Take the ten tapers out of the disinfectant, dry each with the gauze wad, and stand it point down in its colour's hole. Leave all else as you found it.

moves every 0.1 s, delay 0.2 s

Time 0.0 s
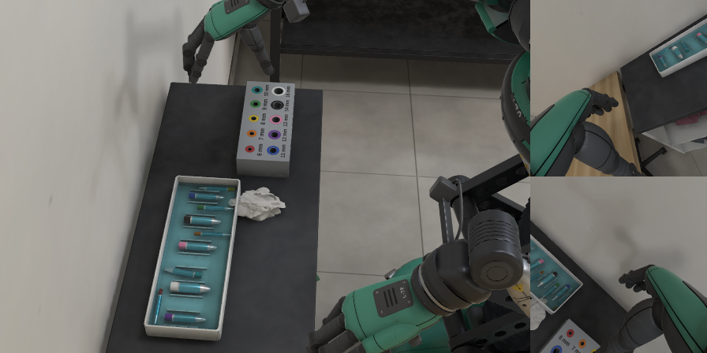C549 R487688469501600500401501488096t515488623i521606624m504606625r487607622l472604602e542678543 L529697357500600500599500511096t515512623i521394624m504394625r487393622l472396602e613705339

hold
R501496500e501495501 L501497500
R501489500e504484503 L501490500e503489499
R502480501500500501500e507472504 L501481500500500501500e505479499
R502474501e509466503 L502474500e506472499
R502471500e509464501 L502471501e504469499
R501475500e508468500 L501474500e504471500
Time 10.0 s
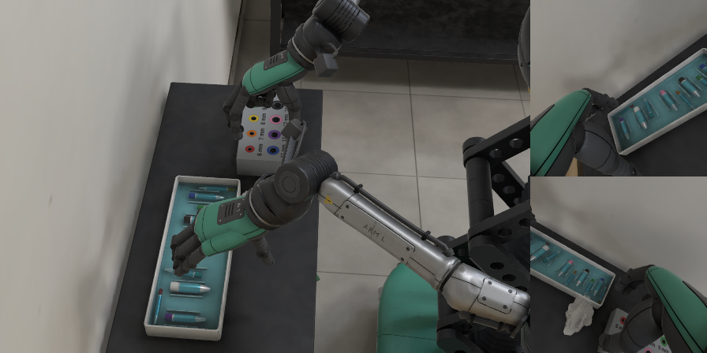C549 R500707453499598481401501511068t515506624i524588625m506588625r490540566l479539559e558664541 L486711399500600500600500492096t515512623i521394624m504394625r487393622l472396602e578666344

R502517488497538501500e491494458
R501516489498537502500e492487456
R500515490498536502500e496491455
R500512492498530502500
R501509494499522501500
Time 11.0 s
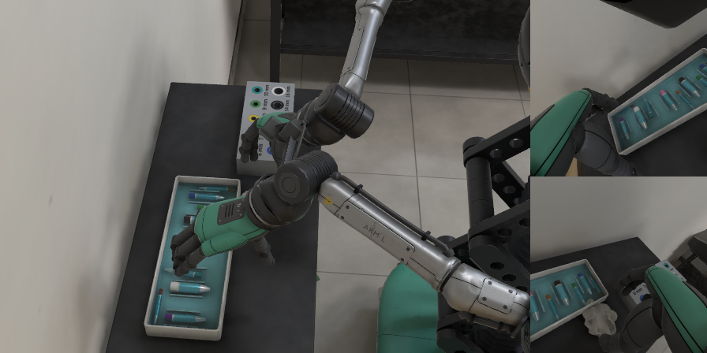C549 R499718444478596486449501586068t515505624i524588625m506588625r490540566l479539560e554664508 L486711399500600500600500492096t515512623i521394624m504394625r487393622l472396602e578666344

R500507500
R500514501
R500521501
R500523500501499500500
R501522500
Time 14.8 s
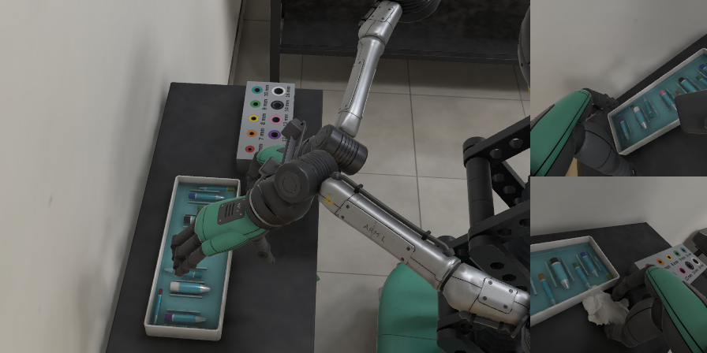C549 R499737444478597487449500586027t514523625i524562626m507567625r490540566l479539560e557672504 L486711399500600500600500492096t515512623i521394624m504394625r487393622l472396602e578666344

Rm500496500
Rm500496500
Rm500496500
Rm500496500
Rm499496500
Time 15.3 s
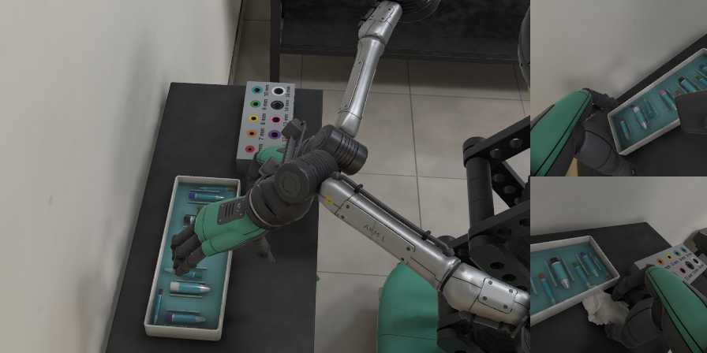C549 R499737444478597487449500586024t514523625i524563626m507561625r490540566l479539560e557672504 L486711399500600500600500492096t515512623i521394624m504394625r487393622l472396602e578666344

Rm499496500
Rm500496500
Rm500496500
Rm500496500
Rm500495500
Rm500495500
Rm500495500
Rm500494500
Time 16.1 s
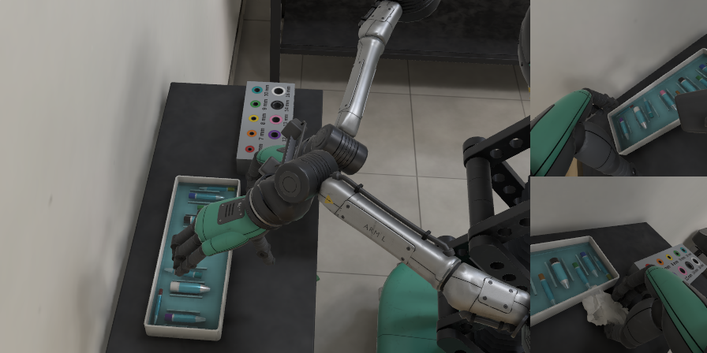C549 R499737444478597487449500586022t514522625i524563626m507555625r490540566l479539560e557672504 L486711399500600500600500492096t515512623i521394624m504394625r487393622l472396602e578666344

Rm500494500
Rt501510499i500496499m499497499
Rt502521495i499490497m498493495r500501498l500500498
Rt503532490i498485495m498488492r500500497l501500497
Rt503532489i497485495m499486492
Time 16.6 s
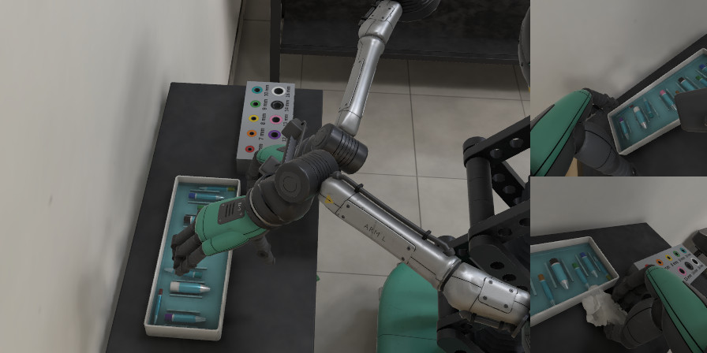C549 R499737444478597487449500586020t514521625i524562626m507551626r490540566l479539560e557671504 L486711399500600500600500492096t515512623i521394624m504394625r487393622l472396602e578666344

Rr500500497l501501497
Rr500500497
Rt503527490i498488495m500486493l500500498
Ri498487495r500500497l500500498
Rt502528490m500486493l500500498
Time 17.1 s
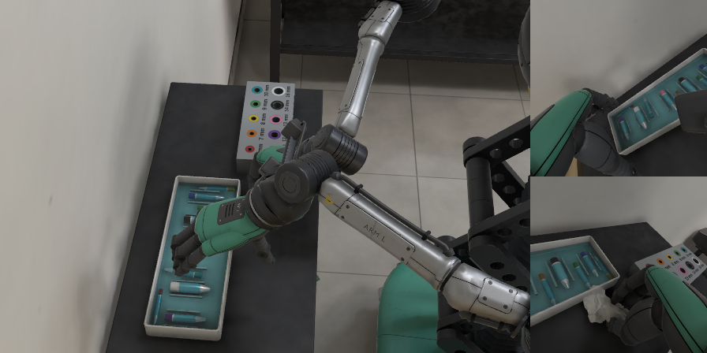C549 R499737444478597487449500586007t515530624i523556625m505549624r490540562l479540556e557672504 L486711399500600500600500492096t515512623i521394624m504394625r487393622l472396602e578666344

Rt502528489i498487495m499485492r500501497l500501498
Rt502529489i498487495l500501498
R500500500i498486495r500501498l500501498
R500499500m498485492r500501498
R499496500l500501499
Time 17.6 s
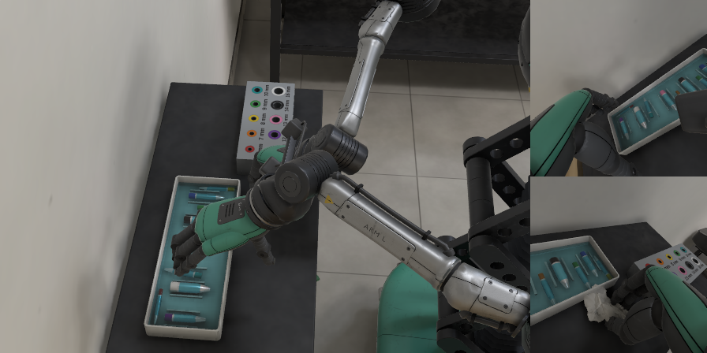C549 R499737444478597487449500586006t517530624i523555625m506548625r490541558l478541552e557672504 L486711399500600500600500492096t515512623i521394624m504394625r487393622l472396602e578666344

R499492500t501530489i498486494r500501499
R500487500t501527490i498487495m498486492r500502499
R501481500t500519495i498491497m498490495
R500475501500498500500t500516496i498493498m499491496
R499471502500495500500m500491495
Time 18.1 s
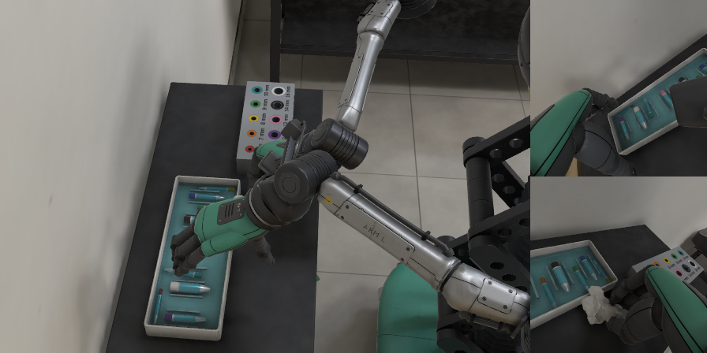C549 R499733444478597487449500586007t516530624i525555625m506549626r490543556l478542551e556670505 L486711399500600500600500492096t515512623i521394624m504394625r487393622l472396602e578666344

R499471504501488499500e495488521
R499473506501478499500t502519495
R499476509501469499500t502521495i498491497m498490495
R499478511502464499500t502519495i498492497
R498479512502462499500t502520494
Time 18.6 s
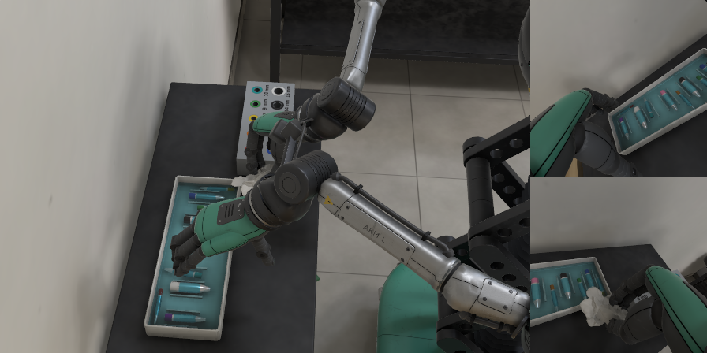C549 R499719446482597483430500572009t514528625i524555626m507550627r490543556l478542551e553664514 L486711399500600500600500492096t515512623i521394624m504394625r487393622l472396602e578665344

R498479511502461499500i497491497m499489494
R499481514502464499500t503520494
R500484521501469500500t503523493i497490496m499488493
R502490531499477500500t503521494i498491496m500489494
R504496541498486500500t503520494
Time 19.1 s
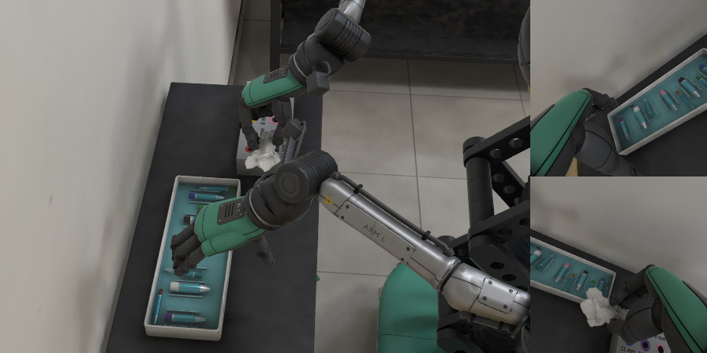C549 R499709452497598480401500514009t514529625i524555626m505550627r490543556l478542551e554654537 L486711399500600500600500492096t515512623i521394624m504394625r487393622l472396602e578666344

R506501549497494500500t503518495i499492497m502491495
R507503552497497500500
R507504553497498499500
R507504554497499499500
R506504554496499499500
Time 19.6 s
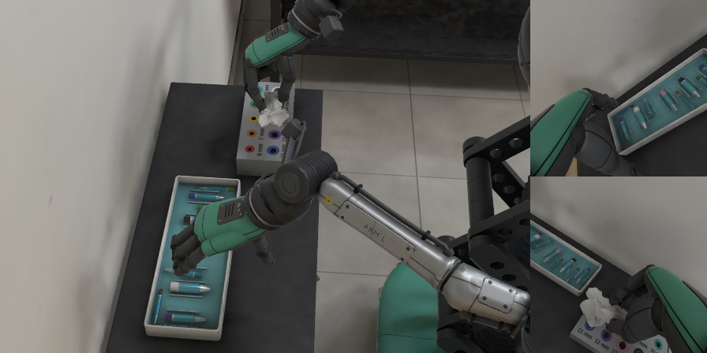C549 R502708475500597476400499495009t514529625i525555626m506550627r490543556l478542551e566653560 L486711399500600500600500492096t515512623i521394624m504394625r487393622l472396602e578666344

R506503554496499499500
R507503554497498500500
R507503554497498500500
R507504553497499499500
R506504554497499499500
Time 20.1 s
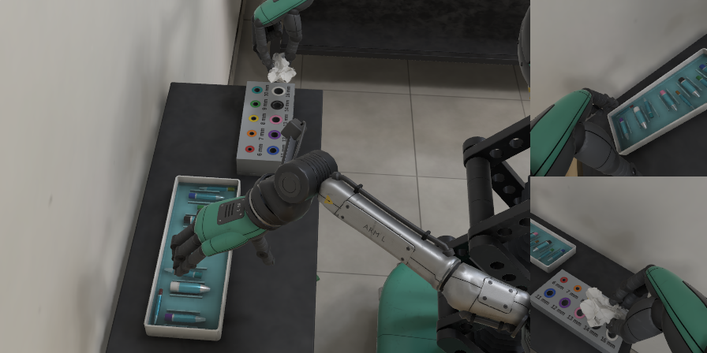C549 R505710502502595470400499492009t514529625i525555626m506550627r490543556l478542551e586652578 L486711399500600500600500492096t515512623i521394624m504394625r487393622l472396602e578665344

R506503552497498500500
R506503550497499500500
R506503541497499499500
R504502530
R502500517
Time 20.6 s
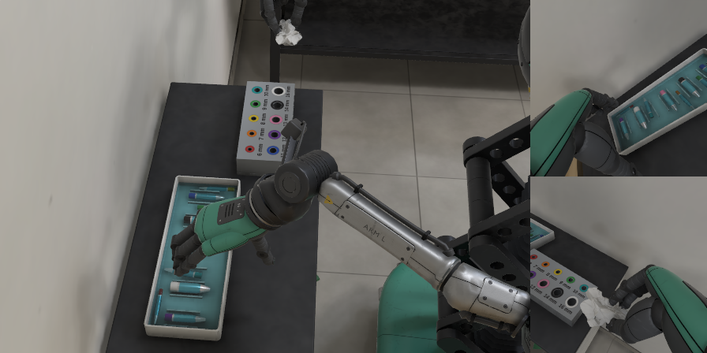C549 R508712528503593464400500491009t514529625i525555626m506550627r490543556l478542551e604651587 L486711399500600500600500492096t515512623i521394624m504394625r487393622l472396602e578666344

R501500507
hold
hold
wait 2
Lm500501500
Li498500500m500515500r500508501l500502501
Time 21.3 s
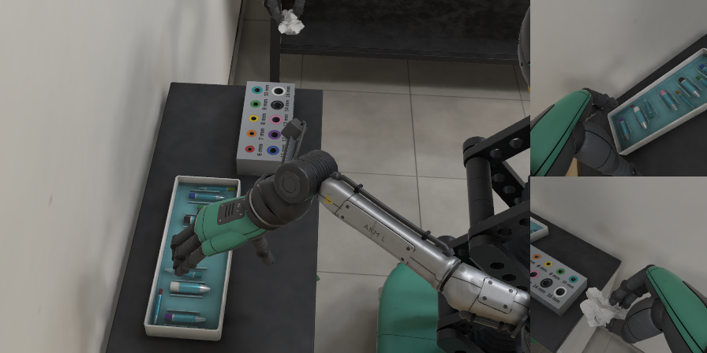C549 R509712535504593463400500490009t514529625i525555626m506550627r490543556l478542551e608651588 L486711399500600500600500492096t515512623i521394624m504394625r487393622l472396602e578666344

Li496500500m500547485r500538496l502520507
Li495500500m501555465r502563471l505551498
Lm502541453r502553450l507562471
Li498500500m502517465r502525452l505540452
Ll502513465
Ll500499482
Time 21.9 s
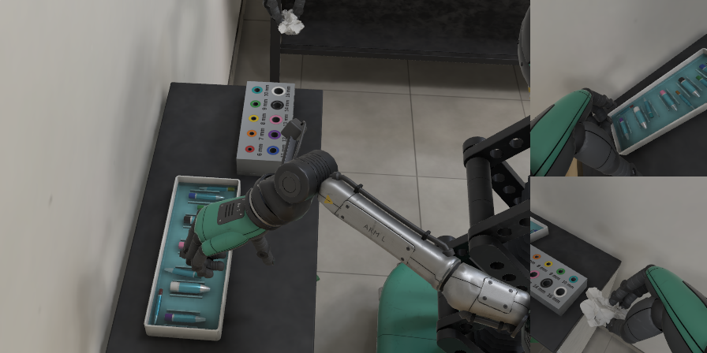C549 R509712535504593463400500490009t514529625i525555626m506550627r490543556l478542551e608651588 L486711399500600500600500492073t515512623i516395624m505452592r489456594l477448599e578666344

Ll501500497
L499501503t500495501i500505501m500500499r501500499l500500496
L498504508t500489502i500511502
L495508516t500488501i500512501r500500499
L492512526t500487500i500513500
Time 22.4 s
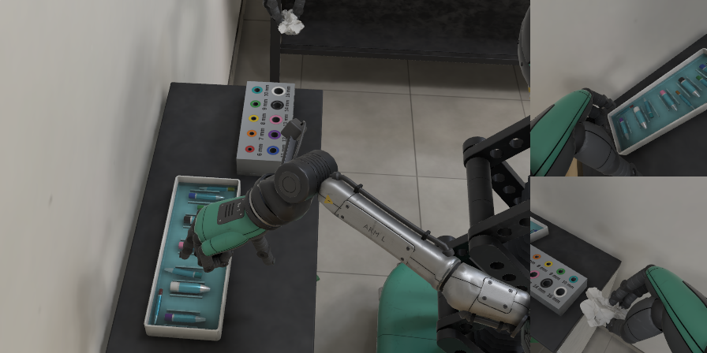C549 R509712535504593463400500490009t514529625i525555626m506550627r490543556l478542551e608651588 L486711400500600500600500492070t515511623i515396624m506457575r490460567l479461561e578666344

L489515533t500495500i499500500
L487518538t500495500i500506500m500500499r500500499
L486520540499500500500i500503500m499500500r500500499
L487520542t500495500m500500499
L488519540t500487500i500510500m500500497r500500498l501499498
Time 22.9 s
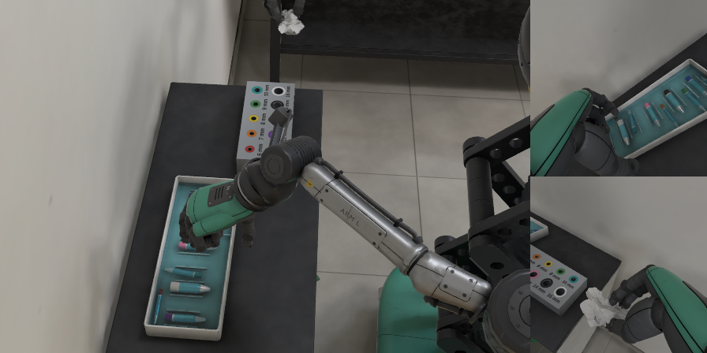C549 R509712535504593463400500490009t514529625i525555626m506550627r490543556l478542551e608651588 L482718413500600500600500491049t515496625i515409626m506457574r490460566l478461559e570675353

L488516536t500501500i500501500m500500501r500500501l501500500
L490513529t500503500i500498500r500500501
L494510521m500500502
L496506512l500500501
hold
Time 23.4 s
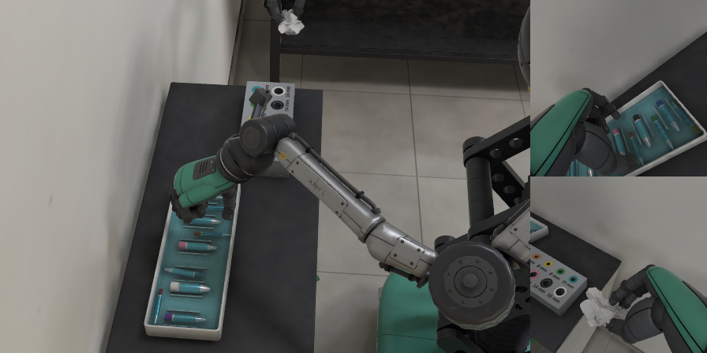C549 R509712535504593463400500490009t514529625i525555626m506550627r490543556l478542551e608651588 L475727432500600499600500491040t515491625i515415626m506457574r490460566l479461559e560683369

L500500501
hold
hold
hold
L500503500
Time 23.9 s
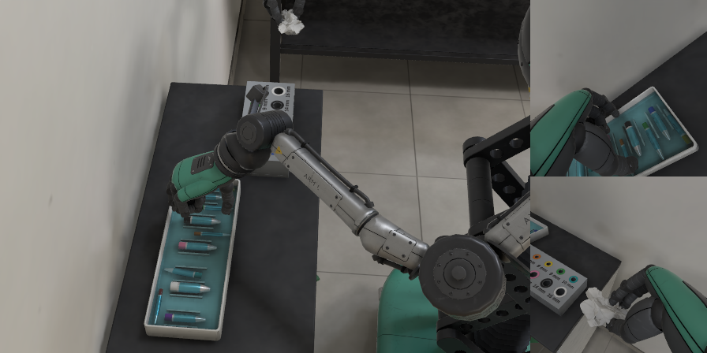C549 R509712535504593463400500490009t514529625i525555626m506550627r490543556l478542551e608651588 L474728436500600500600500491043t515493625i515413626m506457574r490460566l479461560e558684372

L500507500
L500512500500500499500
L500513500
L500513500
L500511500
L500508500
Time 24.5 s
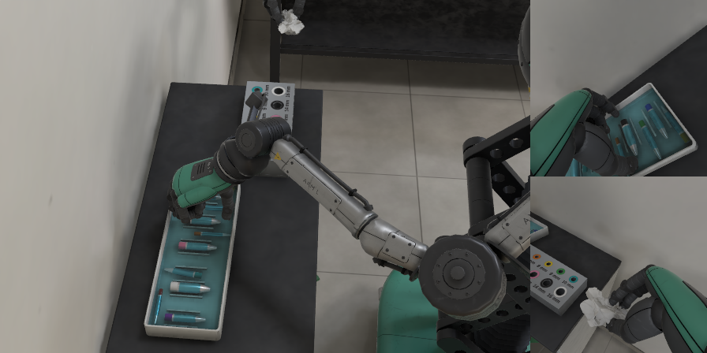C549 R509712535504593463400500490009t514529625i525555626m506550627r490543556l478542551e608651588 L474732436501600499600499491043t515493625i515413626m506457574r490460566l479461560e559686372

L500505500
hold
L500501500501499500500
L500501500t500497500i500503500
L500501500500500500500t500492500i500508500m500500497r500500498l500499498
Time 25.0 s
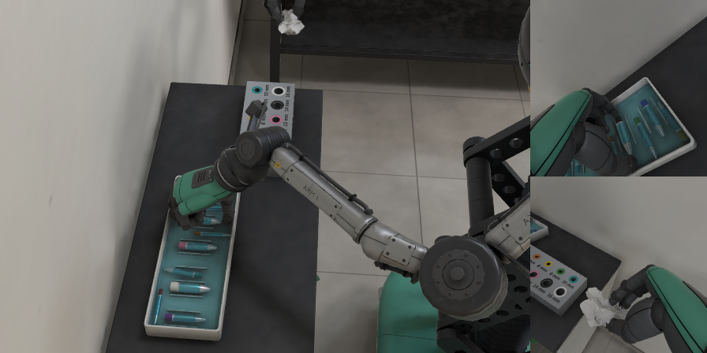C549 R509712535504593463400500490009t514529625i525555626m506550627r490543556l478542551e608651588 L474736436501600500600499491043t515493625i515414626m506457574r490460566l479461560e559687373

Lt501488499i501513499r500500497l501500497
Lt500503500i500498500m500500501r500500501l500500501
Lt500502500i500499500r500500502l500500502
Lt500496500i500505500m500500501r500500501l500500501
Lt500490499i501510499m500500497r500500497l501500497
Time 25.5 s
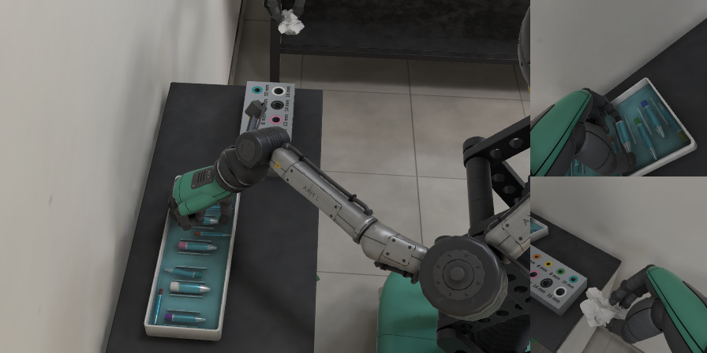C549 R509712535504593463400500490009t514529625i525555626m506550627r490543556l478542551e608651588 L474736436500600500600500492037t516489625i515417625m506457572r490460564l479461558e560687373

hold
Lt500492499m500500497r500500497
Li500510500m500500497r500500497l501499497
Lt500491500m500500497
Lm500500497r500500497
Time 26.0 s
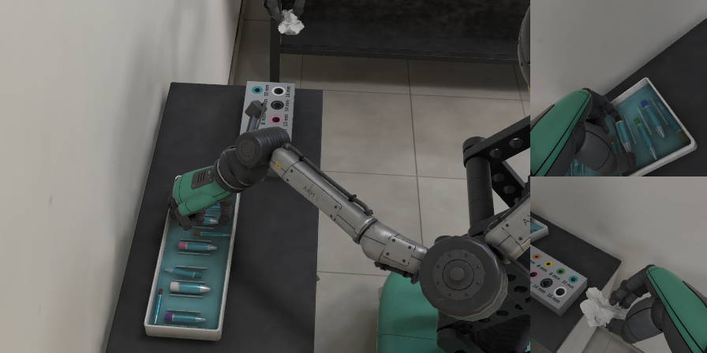C549 R509712535504593463400500490009t514529625i525555626m506550627r490543556l478542551e608651588 L474736436500600500600500492036t515488624i515417625m506457571r490460563l479461557e560687373

Li501511499m500500497r500500497l500500498
hold
Lm500500497r500499497l500500498
hold
hold
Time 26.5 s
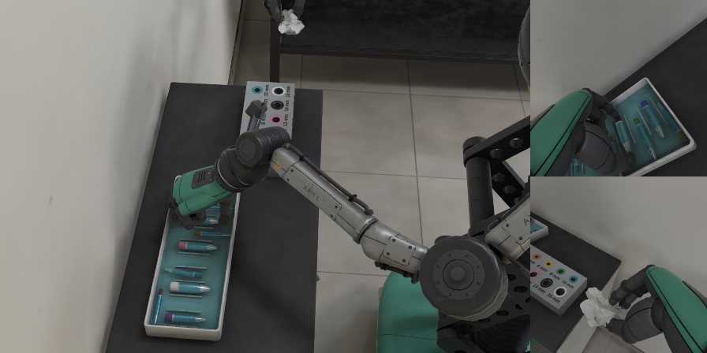C549 R509712535504593463400500490009t514529625i525555626m506550627r490543556l478542551e608651588 L474736436500600500600500492036t515487625i515417625m506456566r490460559l479460553e560687373

L500499499t501492499m500499498r499499499l500499499
L500496499
L500493500
L500488500r500498499l500499500e497494497
L500485500
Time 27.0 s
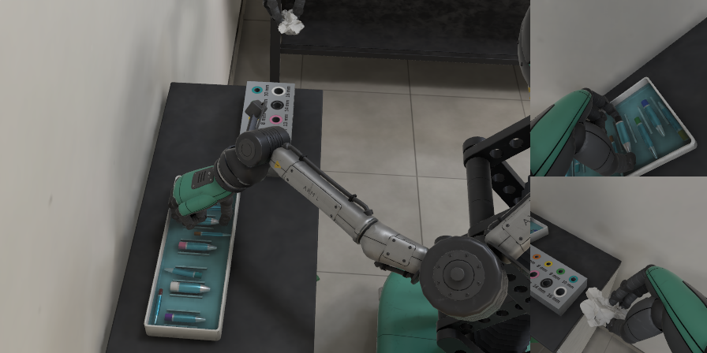C549 R509712535504593463400500490009t514529625i525555626m506550627r490543556l478542551e608651588 L474736436501600500600499492037t515488625i515418625m506455563r490459556l478459551e560687373

L501482502500496500500
L503480506500490500500
L507477513500481500500
L512477520500472499500
L515479524500464499500
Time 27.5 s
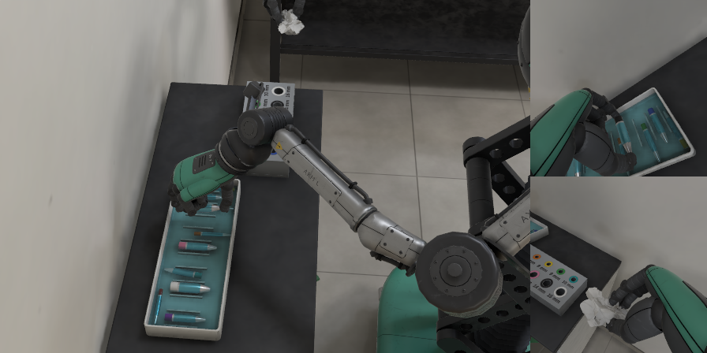C549 R509712535504593463400500490009t514529625i525555626m506550627r490543556l478542551e608651588 L475727437500600500600500501037t515488624i515418625m506455563r490457556l478458551e558685373

L516482526499461499500
L516488527499459499500e484501552
L516494527499459499500e487498555
L515497525499464499500e485486543
L513498522499470499500e477462524
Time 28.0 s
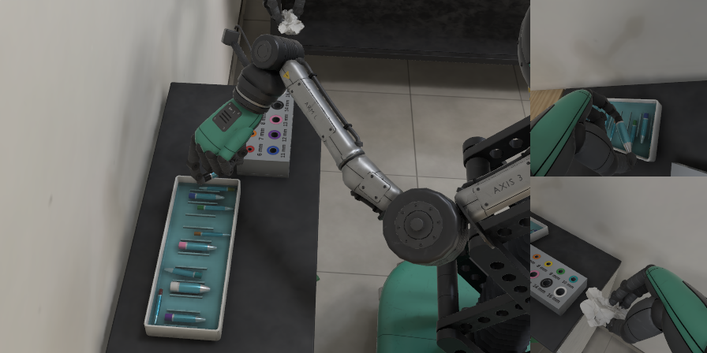C549 R509712535504593463400500490009t514529625i525555626m506550627r490543556l478542551e608651588 L482719449501600502579498562037t515488624i515418625m506455563r490457556l478458551e551687392

L510499516499474499500e475450515
L510499514500473499500e480451520
L512500518501469499500e487458531
L512500520500469499500e494468536
L510500517500475499500e498479531
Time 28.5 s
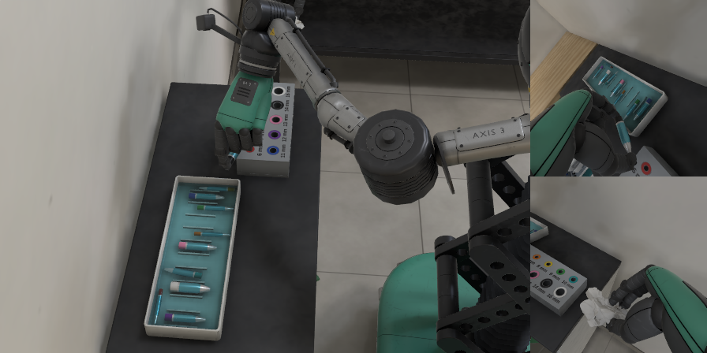C549 R509712535504593463400500490009t514529625i525555626m506550627r490543556l478542551e608651588 L489719459501600501536498593037t515488624i515418625m506455563r490457556l478458551e541670407

L507500511500484500500e500489520
Le500495509
L501499500501498500500
hold
hold
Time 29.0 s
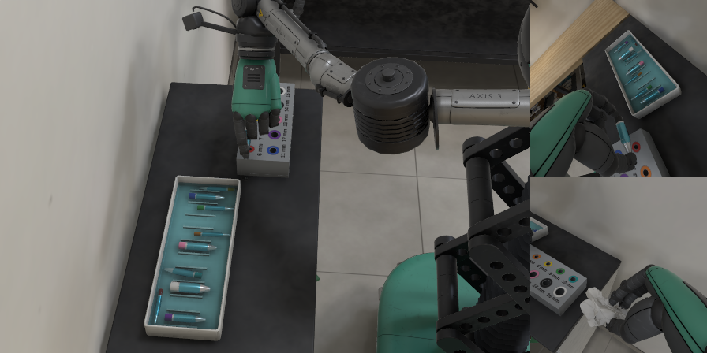C549 R509712535504593463400500490009t514529625i525555626m506550627r490543556l478542551e608651588 L492719465500600501505499600037t515488624i515418625m506455563r490457556l478458551e539660420

hold
L499504503
L499509506499501500500
L499512506
L500511504
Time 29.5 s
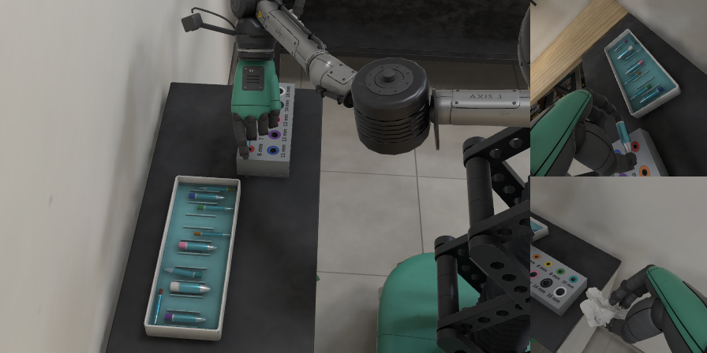C549 R509712535504593463400500490009t514529625i525555626m506550627r490543556l478542551e608651588 L492720466500600502505498600037t515488624i515418625m506455563r490457556l478458551e539660420

L500511501
L500510500
L500507500
L500503500
L500502500
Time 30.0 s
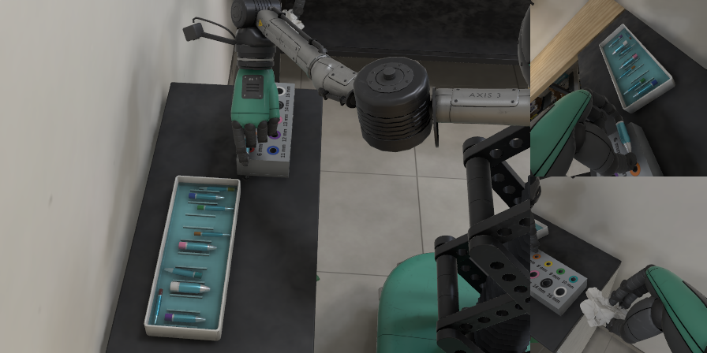C549 R509712535504593463400500490009t514529625i525555626m506550627r490543556l478542551e608651588 L491726467500600501506499600037t515488624i515418625m506455563r490457556l478458551e541663424

hold
L501501500
hold
hold
hold
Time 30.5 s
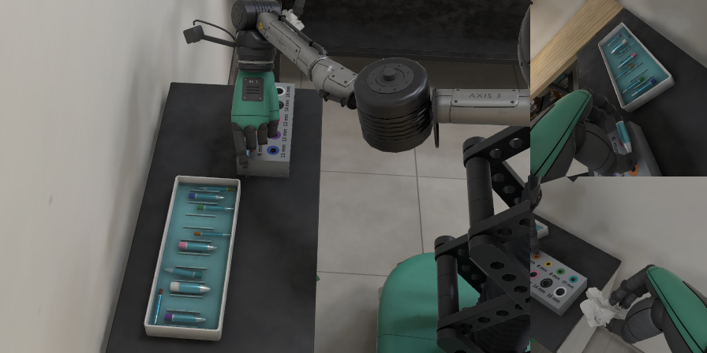C549 R509712535504593463400500490009t514529625i525555626m506550627r490543556l478542551e608651588 L492727467500600501506499600037t515488624i515418625m506455563r490457556l478458551e541664424

Lt500495500i500505500
Lt499500500i500501500
Lt500501500i500499500
Lt500502500i500498500
Lt500502500i500498500
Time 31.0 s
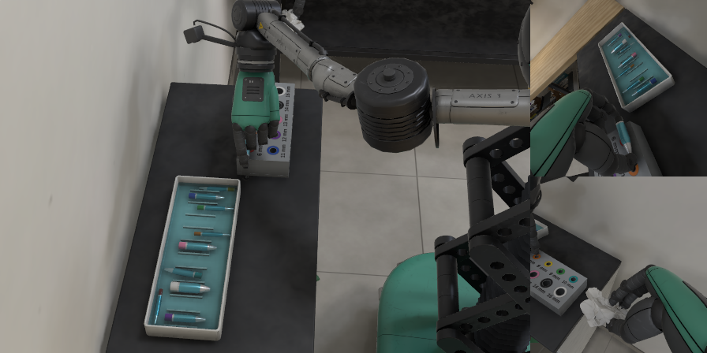C549 R509712535504593463400500490009t514529625i525555626m506550627r490543556l478542551e608651588 L492727467500600501506499600038t515490625i515417625m506455563r490457556l478458551e541664424

Lt500503500i500497500
Lt500504500i500496500m500501504r500501504l501502502
Lm500502507l501503503
Lm500501509r500502507l500502505
hold
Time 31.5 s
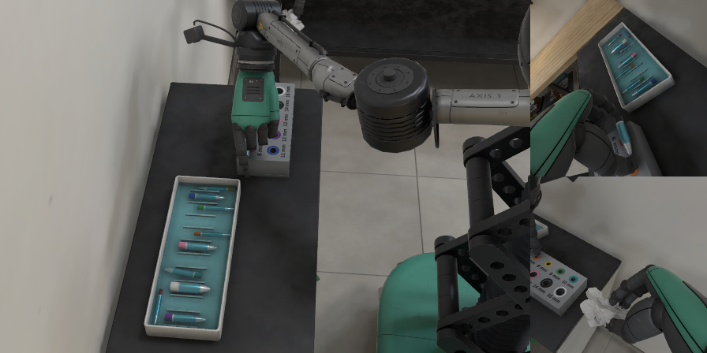C549 R509712535504593463400500490009t514529625i525555626m506550627r490543556l478542551e608651588 L492727467500600501506499600044t515494625i515413625m506456565r490458558l479460552e541664424

L500499500m500499504r500499503l500500503
L500498500m500499502r500500502
L500494500m500500502r500500502l501500502
L500489500m500500501
R499499496 L500483499500501500500r500501501l501500502
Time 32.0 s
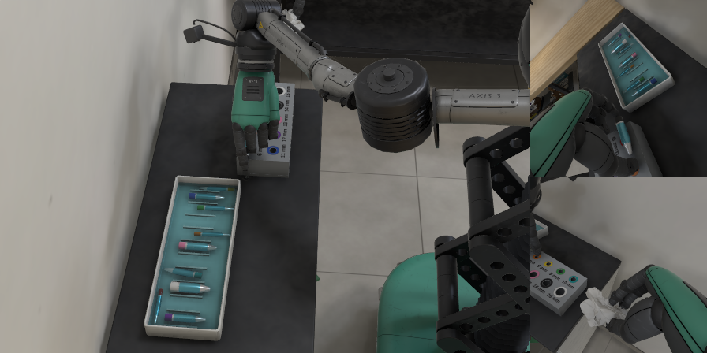C549 R509712535504593463400500490009t514529625i525555626m506550627r490543556l478542551e608651588 L492727467500600501506499600046t515495625i515412625m506456573r490459564l478461557e541664424

R497499489502501501500 L500478498500502501500r500501501e495487491
R495498477504502501500 L501478494501508505500l500500501e492481477
R492497465506502501500 L503485486502518510500e491482456
R489495456508503500500 L505491478503527515500e494486439
R488496450509504500500 L506496472506532517500e500489428
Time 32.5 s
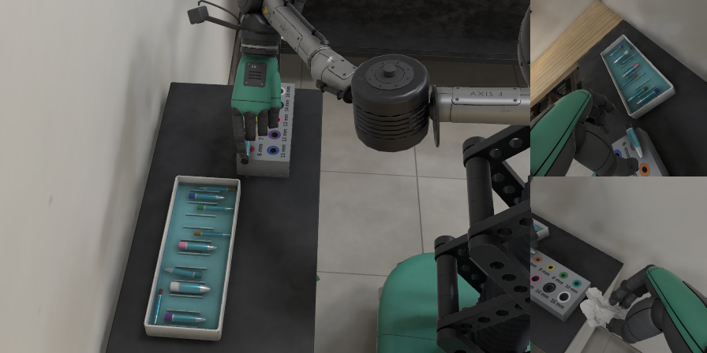C549 R507712529503594466400500492009t514529625i525555626m506550627r490543556l478542551e605651587 L492717466495600502514499599046t515495625i515412625m506457574r490460566l479461560e539658419

R487495447510505501500e455499479 L506496471508534517500e509491422
R487496446510505501500e452498473 L507497471511535517500e520496418
R487496447510504500500 L506499471513536516500
R487498447509504500500 L506502470515536514500
R488500448509504500500 L505505470516536512500
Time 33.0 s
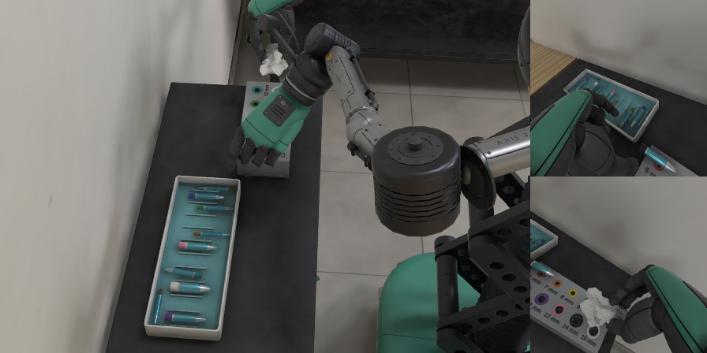C549 R501710504500598482400500499009t514529625i525555626m506550627r490543556l478542551e585651578 L493715453473593526567499574046t515495625i515412625m506457574r490460566l479461560e541653382

R489502452509504500500 L503508470517535510500
R490503459508504500500 L502509472517532508500
R493502470506503500500 L502508477515527505500e538496471
R495501482 L501506483511519503500
R498501493 L499502492506510501500
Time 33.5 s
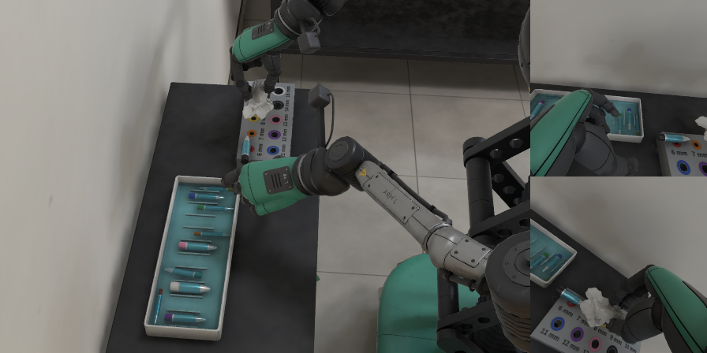C549 R495711480500600498400500506009t514529625i525555626m506550627r490543556l478542551e563652556 L496718440486576564597500522046t515495625i515412625m506457574r490460566l479461560e567654348

hold
R501500501500500500500
hold
hold
R498499489
